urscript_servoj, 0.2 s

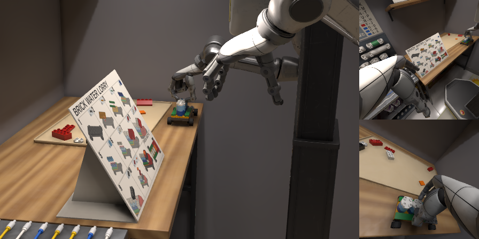R joints -28 14 -9 130 -2 -63 24, 368 -333 83, 4 4 -100, 97 -22 3, 15, tips 16 28 121, 18 68 122, 7 49 68, -11 46 61. L joints -56 20 83 136 117 -103 -27, 29 500 344, -7 -33 -94, -98 19 0, 104, tips 9 10 133, 25 -112 135, 6 -113 135, -11 -113 131. Torso joints 874. Base. Camera -87 1430 578, 24 -92 -30, -97 -26 2
servoj([-0.4918, 0.2362, -0.1535, 2.2648, -0.0331, -1.0958, 0.4138]) # right
rq_move(219) # right
set_thumb([0.016, 0.028, 0.121]) # right
set_index([0.018, 0.068, 0.122]) # right
set_middle([0.007, 0.049, 0.068]) # right
set_ring([-0.011, 0.046, 0.061]) # right
servoj([-0.9838, 0.3429, 1.4513, 2.3699, 2.0435, -1.8039, -0.4657]) # left
rq_move(0) # left
set_thumb([0.009, 0.010, 0.133]) # left
set_index([0.025, -0.112, 0.135]) # left
set_middle([0.006, -0.113, 0.135]) # left
set_ring([-0.011, -0.113, 0.131]) # left
set_torso([0.874])
set_base([0.000, 0.000, 0.0000])

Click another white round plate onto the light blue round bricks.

servoj([-0.4921, 0.2371, -0.1533, 2.2659, -0.0286, -1.1029, 0.4138]) # right
rq_move(227) # right
set_index([0.018, 0.067, 0.122]) # right
servoj([-0.9855, 0.3442, 1.4539, 2.3706, 2.0469, -1.8035, -0.4641]) # left
set_base([0.000, 0.000, 0.0002])
